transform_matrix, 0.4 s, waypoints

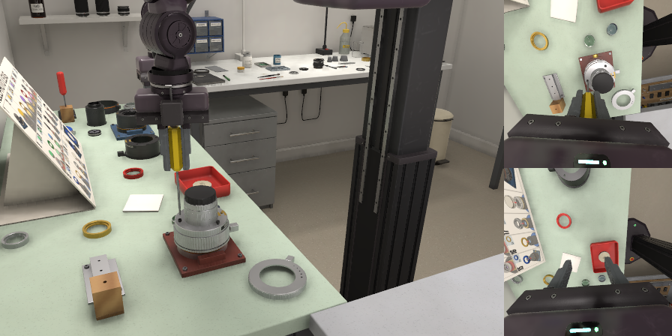R 386 -200 182, 1 0 -100, -100 1 -1, 62. L 444 97 180, 0 0 -100, -96 28 0, 20. Base. Camera 611 774 471, -38 -84 -40, -91 41 1
right matrix: -0.008 -1.000 0.005 0.386 -1.000 0.008 -0.001 -0.200 0.001 -0.005 -1.000 0.182; gripper: 0.062
left matrix: -0.285 -0.959 -0.003 0.444 -0.959 0.285 0.004 0.097 -0.003 0.004 -1.000 0.180; gripper: 0.020
base: 0.000 0.000 0.000

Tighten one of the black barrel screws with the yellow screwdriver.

right matrix: -0.008 -1.000 0.005 0.386 -1.000 0.008 -0.003 -0.199 0.003 -0.005 -1.000 0.181
left matrix: 0.612 -0.791 0.001 0.448 -0.791 -0.612 0.003 0.098 -0.002 -0.003 -1.000 0.179; gripper: 0.000
